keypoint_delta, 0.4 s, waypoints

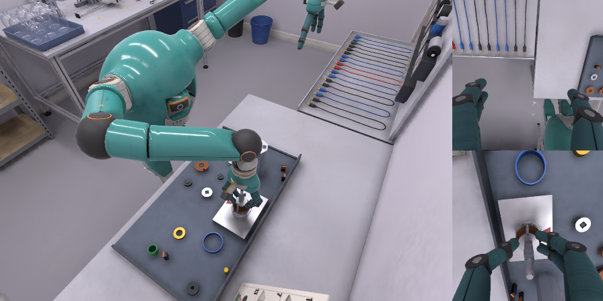R 30 647 369, -1 100 -1, -81 -1 58, 25, tips 0 -22 145, 12 20 147, -12 22 146. L 287 427 905, 0 100 0, -55 0 -83, 126, tips 0 75 145, 12 -74 147, -12 -74 147. Base. Camera 728, -2 76 65, 100 2 0

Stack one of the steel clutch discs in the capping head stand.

R500508500488499508512500492t500511496i500492498m500489496 L500500500 B500500500
